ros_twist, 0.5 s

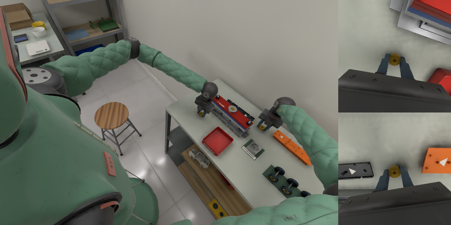R 958 -195 18, 0 0 -100, 21 -98 0, 31. L 722 91 16, 0 0 -100, 8 -100 0, 29. Base. Camera 205 -231 788, 37 46 -81, 81 -58 3

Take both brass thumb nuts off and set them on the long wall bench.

right_twist: {linear: {x: -0.001, y: 0.000, z: -0.003}, angular: {x: 0.00, y: 0.00, z: 0.00}}
right_gripper: {position: 0.018}
left_twist: {linear: {x: 0.000, y: -0.002, z: -0.001}, angular: {x: 0.00, y: 0.00, z: 0.00}}
left_gripper: {position: 0.018}
cmd_vel: {linear: {x: 0.000, y: 0.000}, angular: {z: 0.000}}
